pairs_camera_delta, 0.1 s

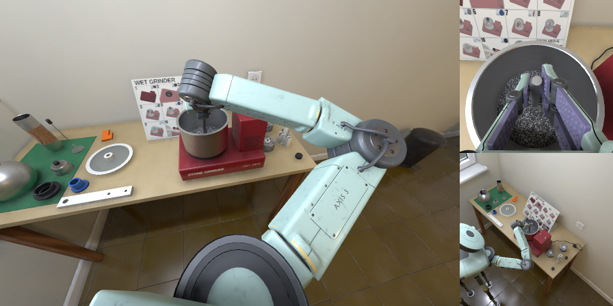R -101 -153 556, -15 -6 99, 98 -17 14, 14. Base. Head 8 47. Camera 1343, 0 -68 -73

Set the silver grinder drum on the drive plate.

position x=+1 y=+1 z=-2 rotation rx=+0.2 ry=-0.1 rz=+0.0 grip=-13 | base forward=+0 left=+0 turn_left=+0.0 | head pan=+0.1 tilt=+0.0
